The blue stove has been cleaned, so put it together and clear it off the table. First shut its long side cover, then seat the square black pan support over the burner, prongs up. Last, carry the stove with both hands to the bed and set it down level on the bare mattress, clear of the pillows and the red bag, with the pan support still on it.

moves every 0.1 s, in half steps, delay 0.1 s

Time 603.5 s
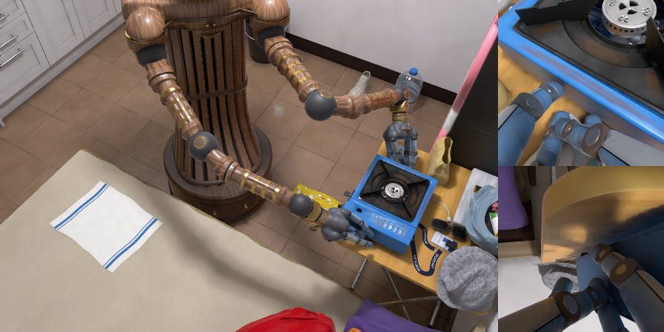C553 R603878454582555484555432549000t500526662i528501689m494531689r468504690e458827523 L654873533506566425429450450000t500475663i531487689m499466690r469487689e563793540

R518496532t500499499i506506501m506502500 L482502472i501511501r498510501e491496497
R520498533t500502498i509507502m507504500 L482502472i502514502r498514501
Ri509508502m508504500 L484502473i502518502r497517502
R519496530t500502498i511509502m512504501 Li504520503r497520502
R519496530i513510503m513505501 Li504523503r496522502
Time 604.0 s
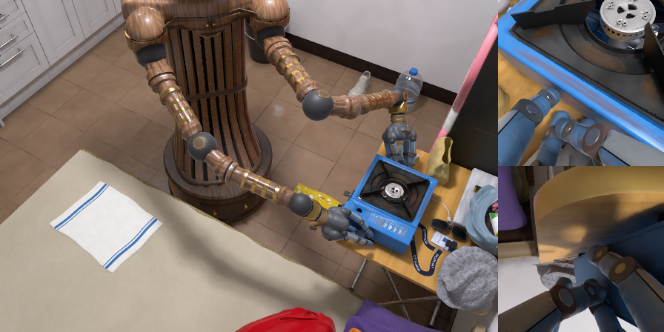C553 R604879455583554484554432549000t500524663i524499687m490526687r468504690e458828523 L653873531507567426429451449000t500475663i529481687m499466690r470481688e561791539

Ri514511503m514506502 Li505524503r496524502
Rt500502497i514512503m515507502 Li505526502r496526502
Ri516513503m516507502 Li500527501r496528502
Ri517513503m518507502 L483498477i506529501r496530502
Rt500503497i518514504m519508502 Li506529501r495531502
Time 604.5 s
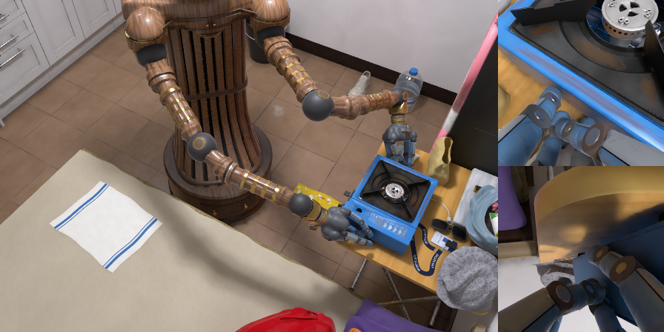C553 R603878455583554484554431549000t500522663i524499687m491526687r468504690e457828523 L654874531508567426429452448000t500475663i529484688m499466690r471483687e560791539

R521494531i519515504m518509502 L481496476i507525502r496532502
R520492533i521516504m519509502 L481492476i509526501r495533501
R522488533i520517503m519510502 L482486474i510527501r494534501
R522482533i520518503m520511502 L482480474i511528501r495535500
R521472535i521519502m521512502 L482472474i513530501r496537500
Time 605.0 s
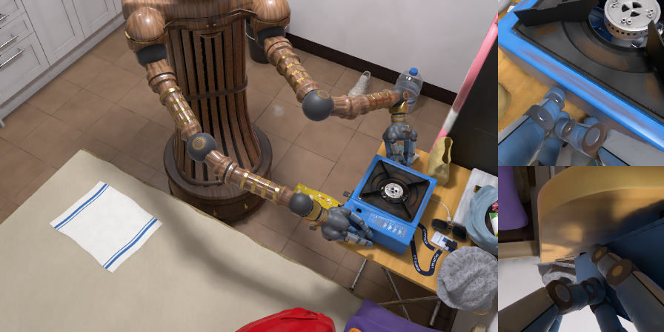C553 R603878454582555484555432549000t500522663i526499688m493526687r468504690e457827522 L654873531508568427429452448000t500475663i525485688m499466690r467485689e560791539

R521462535t500503496i522520502m522511502 L482464474i515531501r498538499
R521458535i523521502m523511502e518478502 L482458474i515532500r500539499
R523456538i527522503m524511502e516476502 L480456474i514537499r501539498
R523452536m525511502 L480454472i511534499r501540498
R524454538t500503497i526523502m525513502 L480456472i509535500r497540498
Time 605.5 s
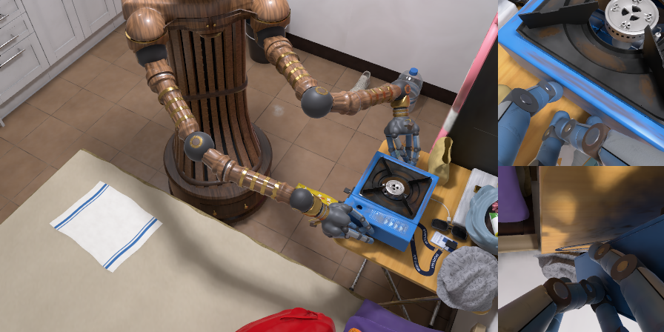C553 R603870454582555483555433549000t500521663i528498688m496526688r468504690e455823520 L654864532508568427429452448000t500475663i533490687m499466690r466488690e559787539

R524458538t500503496i527524502m525516502 L478462471i508536500r498540498e499478502
R526464541i527525502m525516501 L478470471r496540497e499480502
R526470541i527526502m525516501 L478478471i506535500r497540497
Rt500503496i527527502m526518501 Lr499540497
Rt500503496i525528501m526522502 L479494469i505535499
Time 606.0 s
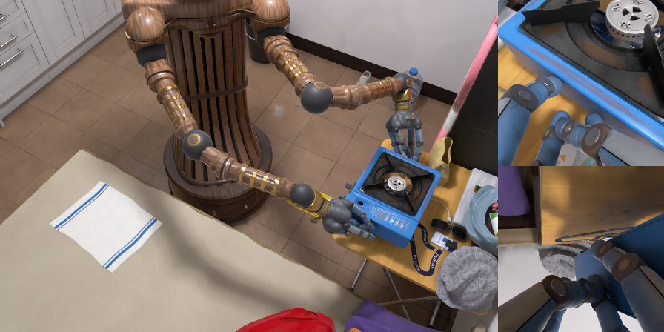C553 R602864454581556483556434550000t500520663i532498689m498525688r468504690e454819518 L654857532509568427430452448000t500475663i537493689m499466690r470490689e558781539

Ri524529500 Li504536498r495540497
Rt500504496i523530499 Li503536498r495540497
Rt500503496i521531499m522523502 Li502536498r494540497
R523484542i522531498m521524502 L471496468
R513484541i517532498m521525502 L461498467r491539497
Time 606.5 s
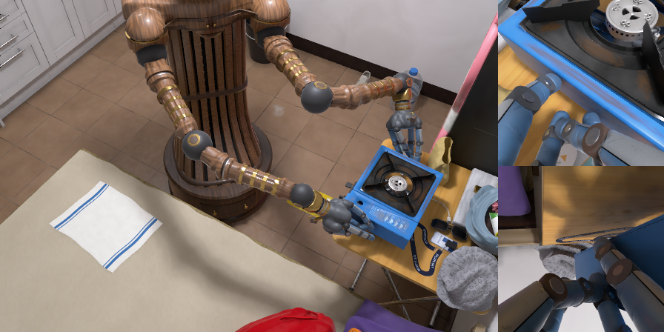C553 R602864454581556482556434550000t500519662i535498691m501525688r468504690e454819518 L654857532509567427430452447000t500475663i539494690m499466690r474490688e558781539

R499484540i518533498m520527503 L447496464i501536497r490539497
R483486543502498494500t500503497i516534497m519528503 L434496464i500536497r490539497
R473488541t500503497i516535497e455508484 L426496463492514506500i498536497r489539497
R464490540504498495500i516536496m518527503e449504482 L418498462i497536497r487539498
R454488541503498497500i515536496m518528503e440510483 L410496461494514506500i494536496r484539499
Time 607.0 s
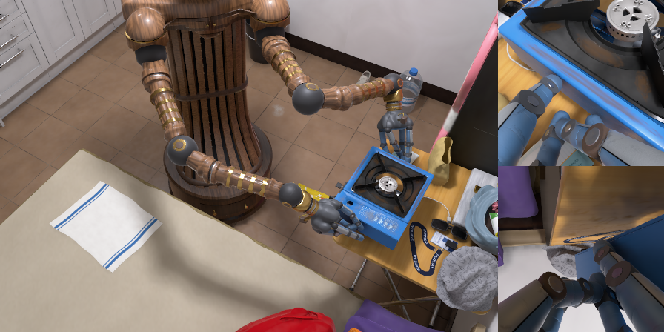C553 R591864453581555481557434549000t500519662i532501690m502525687r468504690e441820513 L644857531509567426430452448000t500475663i537494691m499466690r469490687e551781537

R442490539503498497500i525537496m518528503e429516485 L398496459494516504500i494536495r492539499
R433486538501498496500i527537496m517528503e422514487 L388494456494516504500i492536495r495539499e427488491
R423490538501500496500i528537496e417516489 L382496456494516506500i501537496e422488493
R419492537503500497500i529537495m516528504e415516495 L383496454492518506500i505538497r502540498e421490495
R419494537503500497500i529537495m515528504e417516500 L383498452491518507500i508538498r504540498e418490498
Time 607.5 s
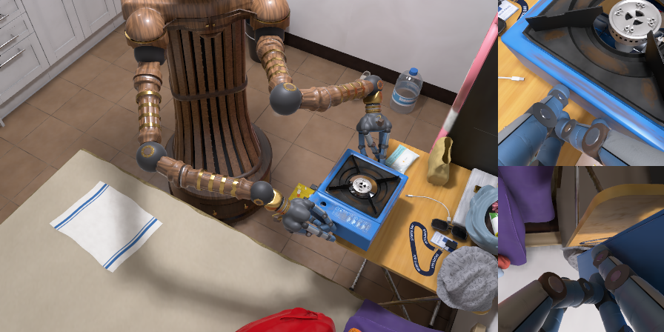C553 R565864452580555477558433546000t500520661i528503689m502526687r468504690e414823508 L621857528506568427427453450000t500475663i524492688m499466690r458490689e531778534

R420494535503500497500i528537495e418516505 L381498451491516507500i510538498r506540497e415486501
R420492533505500498500i526538494m514529503e420514510 L381500453489516507500i512538498r507540496e411484504
R420492533505500498500t500502497i525538494e423514515 L379498452489516507500i513538498r507540496e411484511
R421492531503500497500i525538494m513529504e422514517 L380496451491516507500i513538498r508540496e410484515
R422492529503500497500i525537494m513527503e424514522 L380494449491516507500i512539497r508540496e408484520
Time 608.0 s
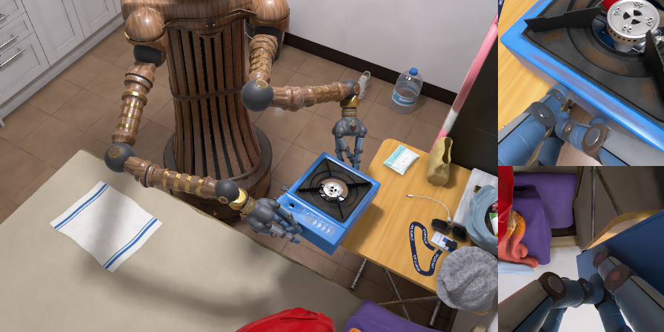C553 R535864451579555472561434543000t500520661i527503689m501526688r468504690e385826510 L595857523501568427423453456000t500475663i527491688m499466690r461489690e508775535

R421492531503502497500i526537494m513527504e425514524 L380498451490516509500i511539498r507540496e409484523
R422492529503502497500t500502498i526537494m514529504e426512529 L380498451490516509500i506539497r506540496e413482528
R421494525503502497500i526537494m514531504e430510530 L380496451491516507500i505539498r504540496e413482535
R422494523503502497500i526537494e433508533 L380496449491518507500i505539498r502540497e416482538
R422496523503502497500i526537494m513530504e436508537 L381496447493518508500i503539498e423484543
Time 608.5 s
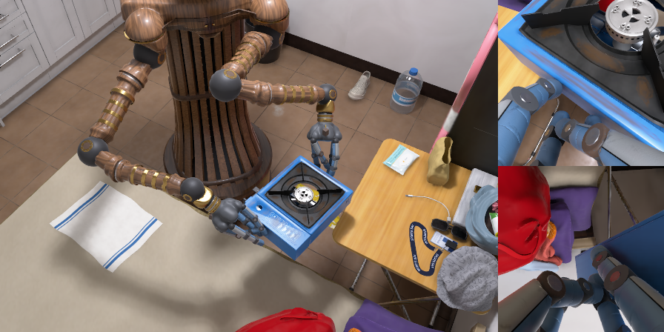C553 R504864449577555467564433538000t500519661i526503689m500526688r468504690e359828518 L569857516496568427421453461000t500475663i535491688m499466690r468488689e481770543

R423498519503502497500i526537494m513529504e438506537 L382500445492518510500r502543496e423484543
R426496516501500498500i526537494e442506539 L382502445492518510500r501543496e425488543
R429504515501500498500i526537494e447510542 L379508446493518508500i501539498r500543496e432494548
R428516517501502496500i526537494e450516546 L381518447493518508500r501544496e438502544
R431530516501502496500i526537494e455522548 L381532447493518508500i500539498r500543496e445514540
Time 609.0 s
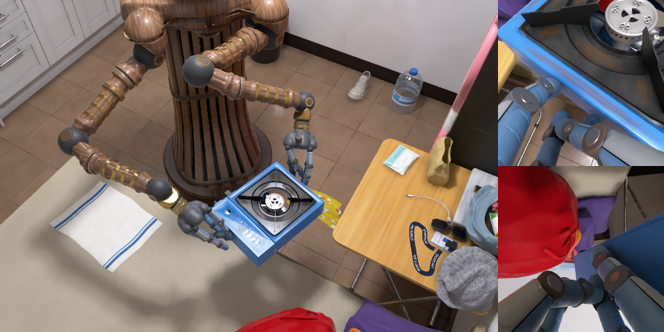C553 R474866446574555462567433533000t500519661i526503689m499526688r468504690e339829531 L544859508491568427419453466000t500475663i536491689m499466690r469488689e459766556

R436538513501502496500i526537494m514529504e464528547 L383542447493518508500e454522534
R438546512501502496500i526537494e471532545 L385550448493518508500i499539497e458528529
R443554511501502496500i527537494m514530504 L387554447493518508500r502543496
R446558508501500496500t500502498i527537494 L391560448494518511500i498539497r503543496
R450562508501500496500i527537494 L393566449494518511500i497539497
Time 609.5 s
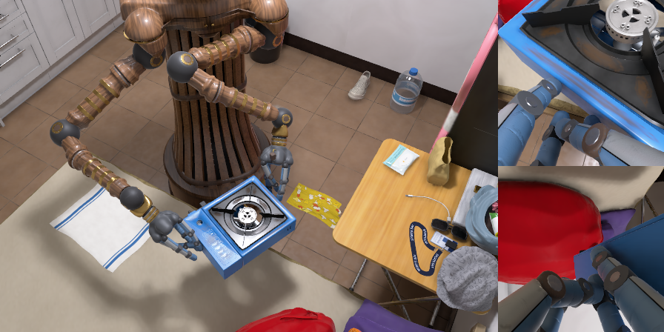C553 R447879443572555457569433529000t500519661i526503689m499526688r468504690e325835547 L521872500487568428416453472000t500475663i535491690m499466690r469488688e444771567

R453568507501500496500i526537494e496544535 L390566450495516509500t500498499i496539496
R455570507501500496500i527537494 L392568453495516509500i497539496r502543497e478544515
R457570506501500496500i526537494 L392568453495516509500i495539496e483550513
R460574505503500497500i527537494 L396572452495516509500t500495496i497539496r501543497e483554511
R461576501t500502498i527537494 L393574453t500496496r499543497e491556507
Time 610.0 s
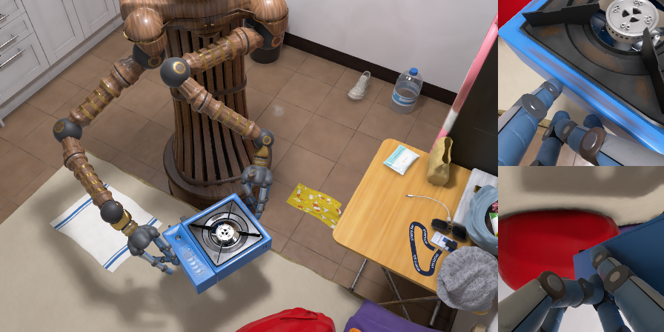C553 R425899438570555453570433526000t500520660i526503689m499526688r468504690e322845559 L502892492483568429415453476000t500474663i534491690m499465690r470488689e436783573

R463576502501498496500i527537494 L393576453492514510500t500497497i491539494r497543497e492554506
R467574503501498496500i527537494e522540510 L399572455492514510500t500497497i499539496r498543497e490562509
R473568503503498497500i527537494e531546509 L403562457e480584527
R482560502t500502498i527537494m514530504 L409554459492512510500t500498498i507539498r505540497e481576529
R492554506503496497500i527537494 L415546463i508539498r507540496e495556513
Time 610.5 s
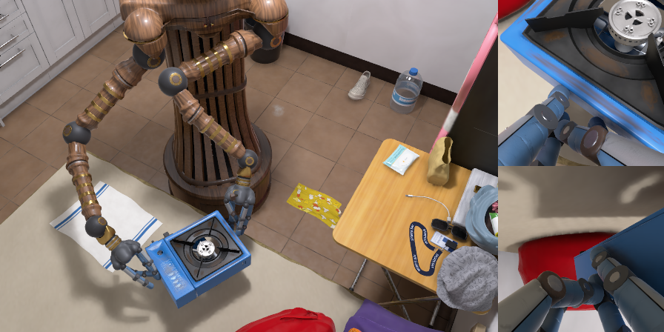C553 R405920434568554451570433524000t500520660i525503689m499526688r468504690e326857566 L484913484480568430414453479000t500473661i524491688m499465690r462489690e431799578

R500544506503496497500i527537494 L423538466i510539498r508540496e499548510
R506536508503496497500i527537494 L428530470t500498499i512539498r505540496e491556524
R514526509503496497500i527537494m513530504 L434520472i512538498r505540496e494556523
R519518511t500503498i527537494 L442508471494510511500t500497497i512539497r508540495e500540511
R529512515i527537494 L449502475494510511500t500496496i511538497r507540495e504520499
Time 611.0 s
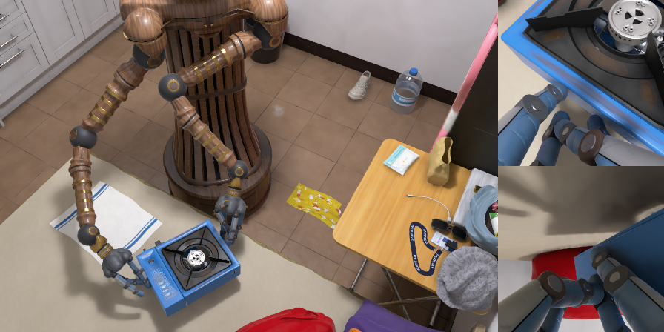C553 R395930431567555450571434523000t500520660i525503689m499526688r468504690e331863566 L475924481479568430414453480000t500474662i529491688m499465690r467490690e428812585

R537504515i527537494 Li510538498r504539496
Ri527537494 Lt500498498i513538499r501539496
Rt500502498i527536494 Li501537498
Ri526536494 Lr496539497
Ri526536494 Lt500498499i495536496r492539498
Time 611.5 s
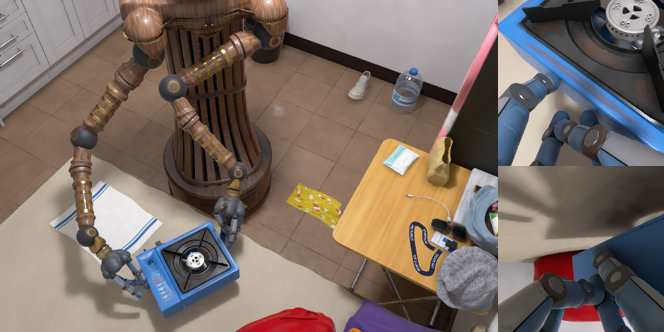C553 R394932431567555450571434522000t500521660i527504689m499526688r468504690e332864566 L475925480479568429414453480000t500473662i541494690m499465690r479490687e428814585

Rt500501498i526536494 L457492485i494536496r491539498
R543500515i526536494 L457496485t500497497i493536496r490539498
R543506515i526536494m513531504 L457504483t500496497i493536496r489539497
R543510515t500501499i526536494 L457508483i493536496r487539498
R543512517t500502499i526536494 L458508481i493536495r486539497
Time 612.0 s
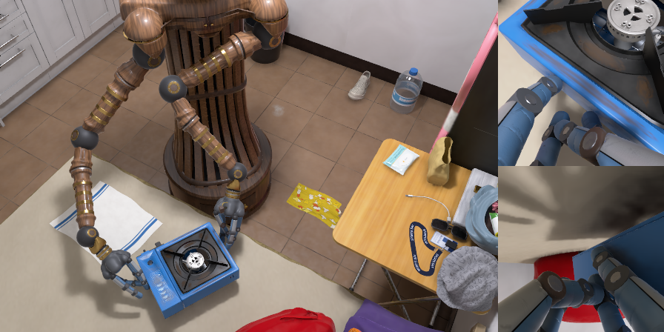C553 R394933431567555450572434522000t500520660i526504689m499526688r468504690e332864565 L474927480479568430414453480000t500473661i536493690m499465690r474490688e428815585

R543512517i526536494m513530504 L460508481t500499499i496536496r487539497
R543514515i527536494 L457510483t500498498i498536496r484539498
R543514515i527536494 L457508483r493539498
R543514517i527536494m513529504 L458506481t500497497r497539498
R545512518i527537495 L458506481i508536499
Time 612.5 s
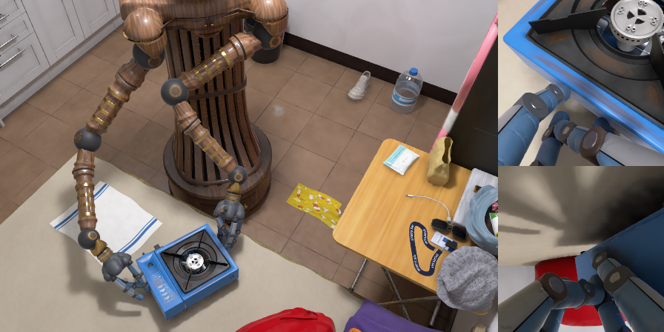C553 R394937431567555450572434522000t500521660i525504689m499527688r468504690e335867565 L474932480479568430414453481000t500473661i524493687m499465690r458493689e429819585

R545512518i528537495m513528504 L458506481i509536500r503538497
R545514518i528536495 L459508479t500498498i509536500r502537497
R546514519i528536495 L457510478t500499498i508535499r501536497
R546514519i528537495m515528504 L457512476t500499499i508532498r499534497
R548516519i528537495m516529504 L456512476t500500499i506530498r491533499e508530503
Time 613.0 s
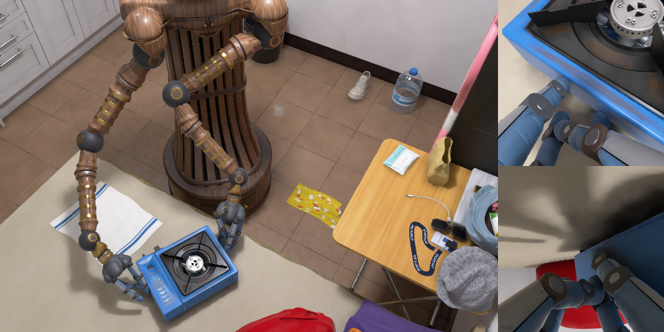C553 R393941430567555450571433522000t500521660i524503688m497527688r468504690e337868565 L475936481478568430414453481000t500474661i531499690m499465690r469499688e430822585

R550512520i528537495m517530503 L455510478t500495495i506529498r491532499e507532505
Ri529536495m518532503 Lt500497497i504528497r492530499
Ri529536495m519532503 Lt500493494i506527498r490529500
Ri529536495m520532504 Lt500497498r488528500
Ri529536495 Li501526497r485528501
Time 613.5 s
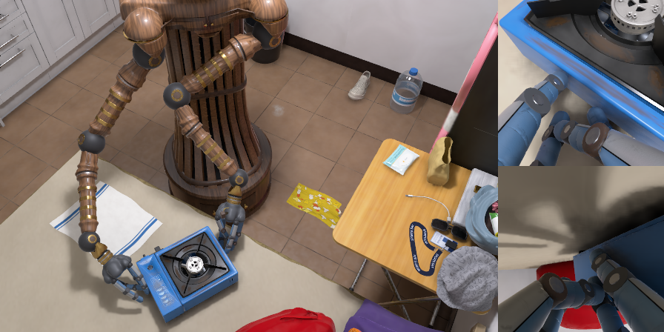C553 R393942431567554450571433522000t500521660i523504688m496528688r468504690e338869565 L475938481478568430414452481000t500472660i536502691m499465690r477500688e430826586

R551504518i529536495m521531503 Lt500500499i503525497m500502499r480527501
Ri529536495m522532503 Lt500499498i503524498r480527501
Ri529536495m523532503 Lt500500499i500523497r480526501e502518505
Ri529536495m523531503 Li498522497m500499500r479526501e501538522
Ri529536495m524531503 L454498479t500499499i498521497r477525501e499548533
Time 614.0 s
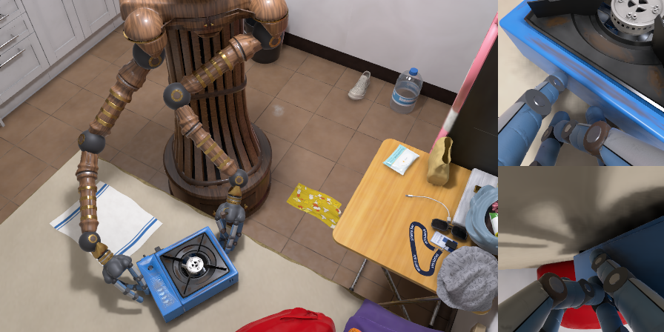C553 R393942430567554449571433522000t500521660i523504688m496528688r468504690e338870565 L475937480478567429414452481000t500473661i536501691m499465689r477499688e430827587

Ri529536495m525533502 Lt500498499i497520497m500498501r477525501e502556537
Ri529536495m525534502 Li497519498r476524501e504558537
Ri529536495m526533502 Li497518498r475524501e508558537
Ri529535495m527533501 Li497518498m500503500r474524500e510560538
Ri529534495m527534501 Li496517498r473525500e514560537
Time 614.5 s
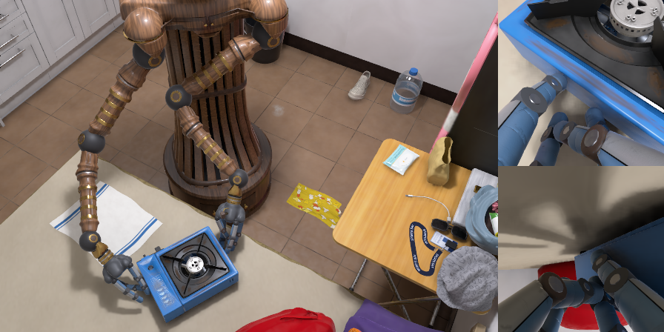C553 R393942430566555449571433521000t500520661i523506688m496529689r468504690e338870565 L475937480478568430414452481000t500472660i535499690m499462691r476497688e429839598

Rt500502498i529534495m528535501 Li496517498m500505499r474526500e517560536
Ri529534495 Li496516498m500505499r480526500e519558535
Ri529534495m529536500 Li495516498r477526501e523558531
Ri529534495 Li495516498m500505499r480527502e525556530
Ri529534495m530536500 Li495516498e529556527
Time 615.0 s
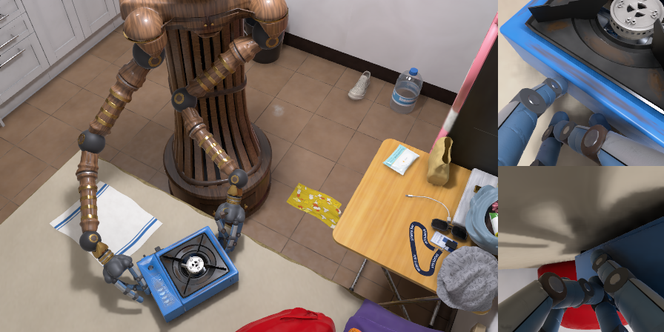C553 R393942430566554449571433521000t500520661i524506688m496529689r468504690e338870565 L475937480478567429414453482000t500473661i531496689m499463691r467496686e433853609

Ri529533495m531537500 Li495516499e531554526
Ri529533495m531537499 Lm500504499r482528503e534554525
Ri529532495m532538499 Li496516499e538554524
Ri529532495 Li500516500r483529503e541552523
Ri529532496m533538499 Lt500499499e541550521
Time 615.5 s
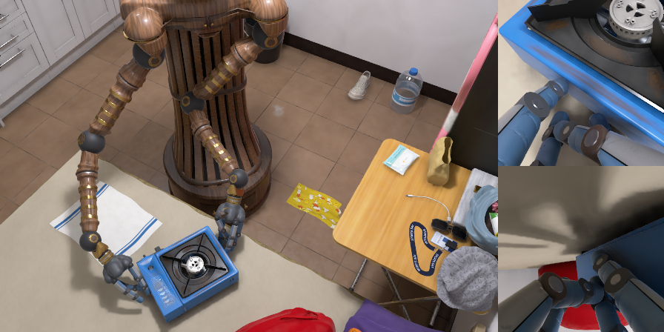C553 R393942430566555449572433521000t500520661i524507688m497530690r468504690e338870565 L475936480478567430414453482000t500473661i530496689m499464690r467495687e440867618

Ri529531496m533539498 Li500516500m500503499r483529503e544550520
Ri529531496m534539498 Li501516500e546550521
Ri529531496 Lt500500499i501515500r482530502e549548518
Ri528531496m534540499 Lm500501500r483531502e549546518
Rt500501501i528529496m533541499 Lt500497497i503516500e550542514
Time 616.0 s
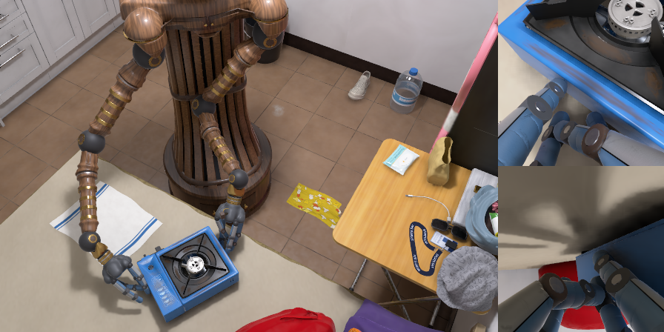C553 R393942430567555449571433521000t500521660i525508688m499530688r468504690e338869565 L475937480478568430414453482000t500473660i531495690m499465690r471494688e450880625

Rt500504500i528528496 Lt500497498r481533502e553540513
Rt500504499i528527496m532540500 Lt500497498i500516499r477534501e555540511
Rt500504499 Li501517500m500503499r478536501e556538509
Rt500503499i528526497m532539500 Lt500499499i499517499r476537501e557536506
Rt500503498i525524498m532538500 Li498517499r474538501e558532504
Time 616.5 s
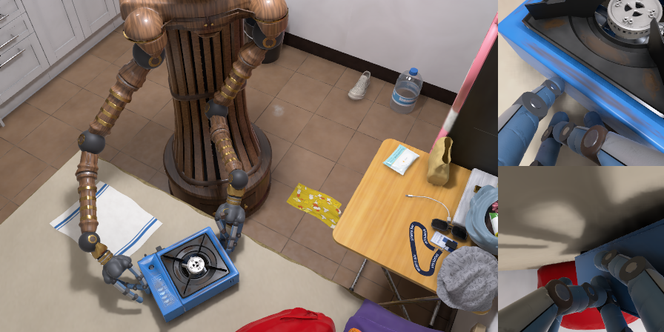C553 R393942430567554450571433521000t500525660i527509685m501530688r468504690e338869564 L475937479478568430414453481000t500472660i534493690m499464690r473491688e464890629

Rt500502498i524523500m529538500 Lm500502500e559530502
Ri527523500 Li497519498r475539501e559528500
Ri533522502m527539501 Lr474540501e559526500
Ri526521503m526539501 Li496520498r473540501e558524497
Rm525539501 L455506490t500499499i496521498m500504499r472543500e554520496
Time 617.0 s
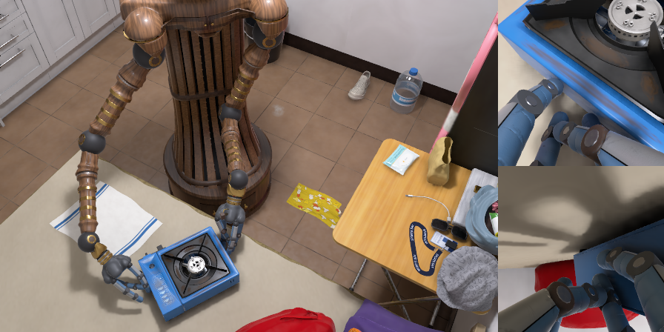C553 R393942430568554450570433523000t500525661i530510685m504529688r468504690e338869564 L475936479478568430414453481000t500472660i534492689m499463691r473488689e479898631

Ri534520504m524538501 Li498522500r472544500e553518494
Rt500501498i526519503m523538501 Li499523500r471544500e549514494
Rt500502498i526518503m523537501 Lt500499499i499523500r471543500e545512493
Ri527517503m522537501 Li497524499m500502500r471543500e537508492
Rt500501499i528516503m522537502 Lr470543500e529506489
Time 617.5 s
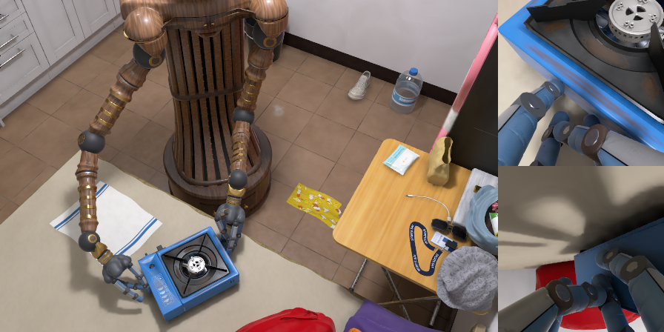C553 R393942431567555450571433522000t500524661i528509686m502529688r468504690e338869564 L475936478479568429414453481000t500472660i532492689m499464690r470487689e495903631

Rt500501498i527516503m521537502 Li497525499r470543500e523504489
Ri525515503 Lt500500499m500504499r470544499e519502490
Rt500501499m520536502 L455506495i499526498r470544499e512500490
Rt500502498i526515503m520535503 Lt500496496i497526498r472544499e508500490
Rt500501499i528514503m520535503 Li497527498r477541499e506500489
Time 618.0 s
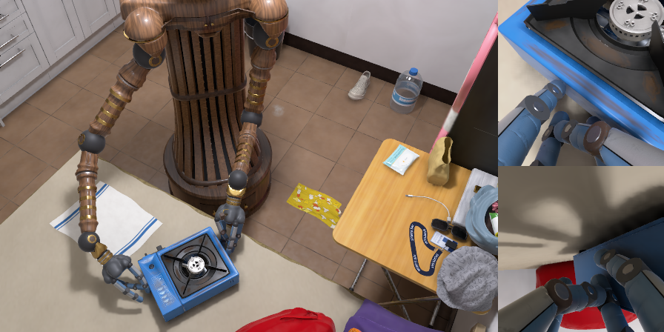C553 R393942431567555450571433522000t500524661i527508687m501528687r468504690e338869564 L475937478479567429414453481000t500473660i531492689m499465690r464487690e505905630

Ri530514503m519534503 Lt500497498i499527498r479541499
Ri530514504m519532503 Lt500499499r480541499e501498490
Rm518531503 Li500528498m500503499r480541498
Ri530513504 L458502493t500502501r480541498e500498489
R543508511m518531503 L464502494t500503502m500502499r480540498e501500490
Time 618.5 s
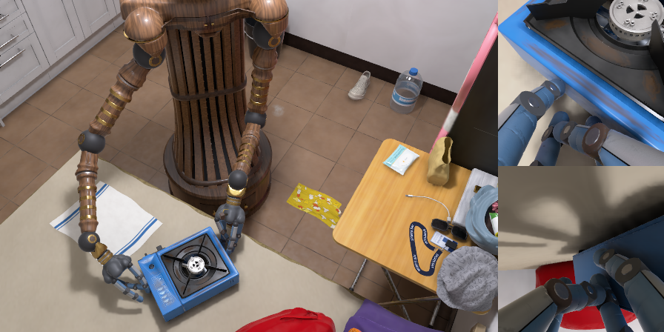C553 R393942431567555450571433522000t500523661i526507688m501527688r468504690e338869564 L475937478479567429414453481000t500472660i532492689m499464690r465487690e509905630

R536506506t500501499i531513504m517530503 L474500495t500503503i499529498r481540498
R526506499t500501498i534512503 L487498495t500501501m500499500r479540497
R514504490m514529504e516492474 L497496497i498525498m500498501r477540497
R499502485t500500499i532510502m513528503e516488467 L509490505t500495497i499522498m500503500r482536497
R485498482t500501500m512525502e517488466 L519486517i502515499r487530497
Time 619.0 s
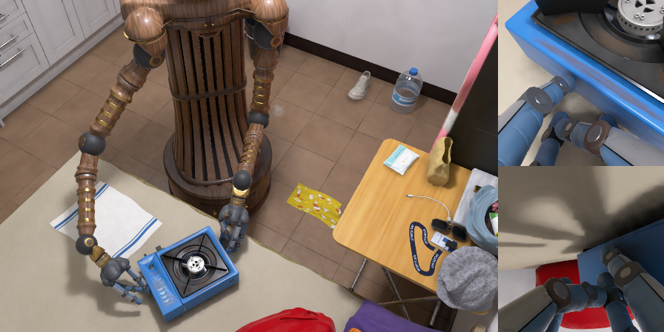C553 R391942427569554452570432523000t500524659i540512691m512537690r468504690e340867559 L479937479476567430414452484000t500474662i527512688m499464690r450508690e514906631

R471488481t500502500i521507500m507515501e511482468 L528482534t500494495i505507500m500502500r493526497
R457474483t500503500i515506500m502507501 L533476544t500497497i504489502m500503500r497516498
R451456495t500503499i494495500m493498501 L523460549i503479503r507495502
R457440512i479489499m488490500 L506444549i502479502m500505499r518477503
R462432523t500499502i482488500m488488499e451478531 L493434549t500497497i500488501r519474503
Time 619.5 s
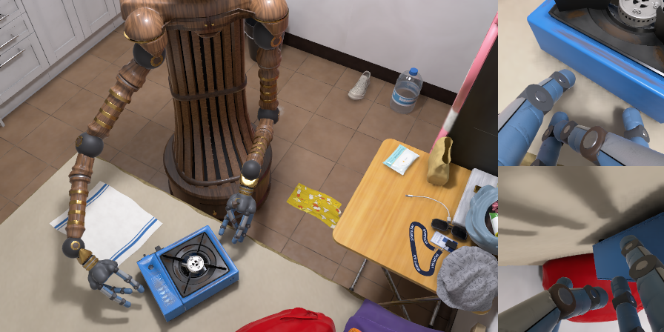C553 R380934425569554452570432524002t500527659i552513692m512549691r468504690e336862558 L484928491473565429415449485000t500473661i532501690m499463691r449523689e527907639

R465430526t500499502i484493499m487489499e452476532 L490432545t500497497i500493500r514480501
R468432525t500502499i489497498m491492499e458476529 L488434545m500503499r510487499
R470434523t500501500m495493499e463476527 L490434541t500498498m500503499r508491499
R473440522t500503498m498493499e469478523 L491440537t500499498
R474446520 L492446535t500500499
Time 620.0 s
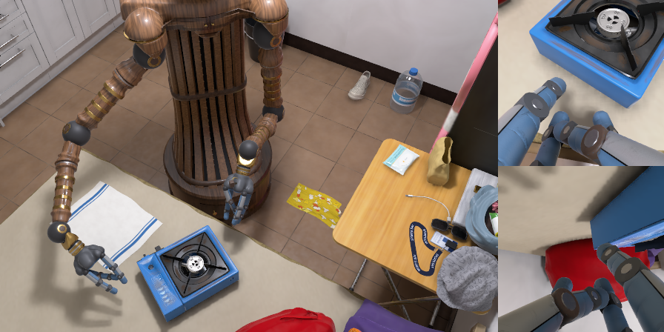C553 R372917430569555452570432523000t500528660i533506690m499537690r468504690e326857565 L482912501473565429415449485000t500472660i532495690m499464690r466498690e531907642

R479454518m500496500 L493454531t500497497m500502499
R482458515t500501499m500498500 L495460526t500497498
R487466512m500497500 L495468520
R490474509t500501499m500496499 L496474516
R494484506t500501499 L499486510t500500499
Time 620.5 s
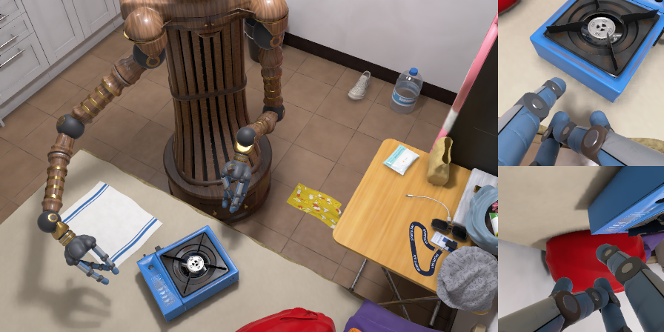C553 R367906435569554453570432523000t500528660i532506689m499537691r468504690e319853571 L480900508473565429415449485000t500472660i532495690m499465690r468497690e531907642

Rt500501499m500496499 Lt500499499
hold
Rt500500499 Lt500501501m500502500
Lt500499499
hold
R504498501t500501499 Lt500496496
